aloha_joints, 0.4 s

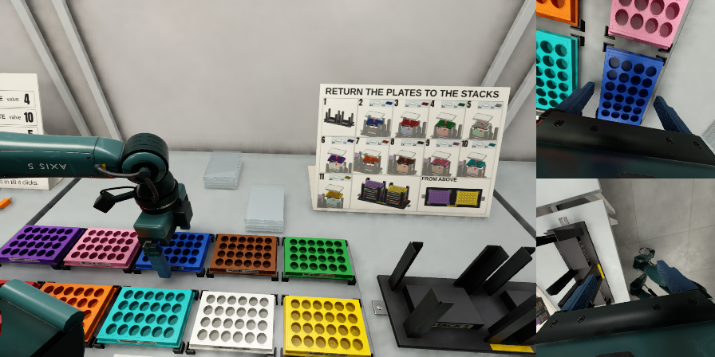R joints 105 92 -82 131 -75 107 -67, 287 -364 172, 0 1 -100, -95 -31 0, 104. L joints 113 76 -125 129 -93 78 -21, 332 311 29, -2 1 -100, 96 29 -1, 104. Torso joints 364. Base. Head 21 39. Camera 110 30 446, 73 27 -62, 35 -94 0
[1.978, 1.319, -2.188, 2.248, -1.626, 1.359, -0.367, 0.95, 1.832, 1.597, -1.440, 2.279, -1.305, 1.866, -1.162, 0.95, 0.364, 0.000, 0.000, 0.000, 0.359, 0.673]

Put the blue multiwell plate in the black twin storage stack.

[1.978, 1.322, -2.188, 2.249, -1.629, 1.358, -0.368, 0.64, 1.832, 1.597, -1.440, 2.279, -1.305, 1.866, -1.162, 0.95, 0.364, 0.000, 0.000, 0.000, 0.359, 0.673]
